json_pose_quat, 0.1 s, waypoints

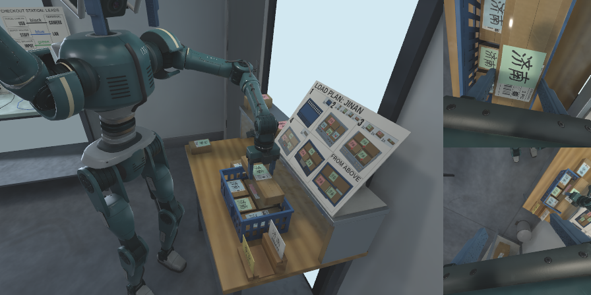R 371 -190 721, 0 0 -100, 0 100 0, 110. L 512 183 182, 0 2 -100, 70 72 1, 72. Base. Camera 764 -528 775, -43 72 -54, 86 51 0
{"right": {"position": [0.371, -0.190, 0.721], "rotation": [0.000, 0.001, 1.000, 0.000], "gripper": 0.110}, "left": {"position": [0.512, 0.183, 0.182], "rotation": [0.002, -0.376, -0.927, -0.008], "gripper": 0.072}, "base": [0.000, 0.000, 0.000]}

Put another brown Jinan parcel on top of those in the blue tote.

{"right": {"position": [0.370, -0.190, 0.721]}, "left": {"position": [0.515, 0.182, 0.180], "rotation": [-0.001, -0.376, -0.927, -0.008], "gripper": 0.058}, "base": [0.000, 0.000, -0.001]}
